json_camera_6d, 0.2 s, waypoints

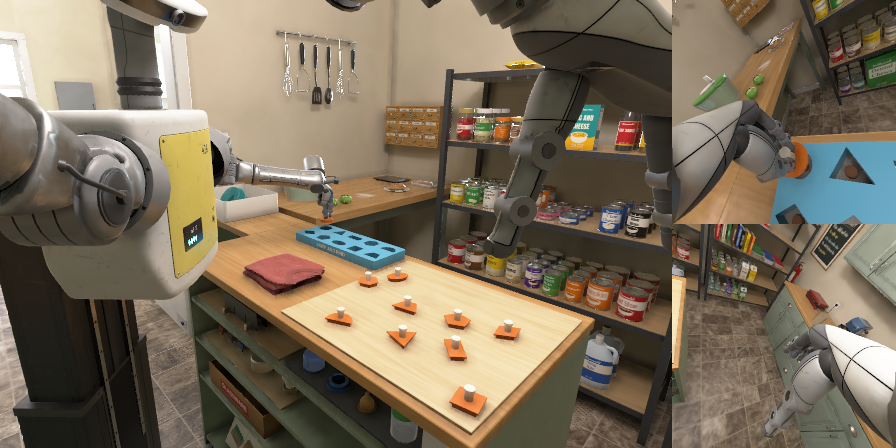R 165 7 255, -1 96 28, 100 1 -1, 104, tips 9 -10 133, 25 112 135, 7 113 135, -11 113 131. L -38 -41 1607, 1 95 31, -25 30 -92, 8, tips 16 -36 134, 26 -60 136, 6 -60 135, -11 -46 60. Base. Camera 515, 0 -96 -28
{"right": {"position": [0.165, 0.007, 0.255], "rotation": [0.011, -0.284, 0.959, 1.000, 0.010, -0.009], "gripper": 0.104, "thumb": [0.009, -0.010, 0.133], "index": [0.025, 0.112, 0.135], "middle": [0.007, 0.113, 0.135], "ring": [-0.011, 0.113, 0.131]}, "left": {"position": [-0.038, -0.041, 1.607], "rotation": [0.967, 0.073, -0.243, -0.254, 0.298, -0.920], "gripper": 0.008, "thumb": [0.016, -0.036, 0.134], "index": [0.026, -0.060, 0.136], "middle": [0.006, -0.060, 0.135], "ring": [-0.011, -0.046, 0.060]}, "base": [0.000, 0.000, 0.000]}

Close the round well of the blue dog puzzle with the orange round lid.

{"right": {"position": [0.165, 0.007, 0.255], "rotation": [0.011, -0.284, 0.959, 1.000, 0.011, -0.008], "gripper": 0.104, "thumb": [0.009, -0.010, 0.133], "index": [0.025, 0.112, 0.135], "middle": [0.007, 0.113, 0.135], "ring": [-0.011, 0.113, 0.131]}, "left": {"position": [-0.041, -0.029, 1.616], "rotation": [0.986, 0.056, -0.159, -0.169, 0.308, -0.936], "gripper": 0.000, "thumb": [0.015, -0.046, 0.131], "index": [0.024, -0.053, 0.133], "middle": [0.006, -0.055, 0.132], "ring": [-0.011, -0.045, 0.061]}, "base": [0.000, 0.000, 0.000]}
